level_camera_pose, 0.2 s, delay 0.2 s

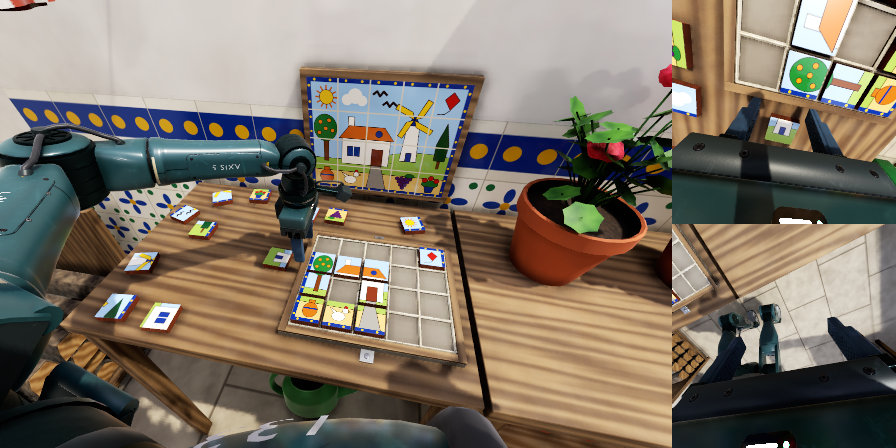R 367 216 64, 0 100 0, 93 0 -37, 110. L -69 441 435, 0 100 0, -17 1 -98, 61. Base. Head 22 41. Camera 1297, 0 66 75, 100 0 0
R592554266500600500593500463110 L483610359500600500483501402061 B500500500 E500500

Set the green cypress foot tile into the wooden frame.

L456611369500600500483500401061
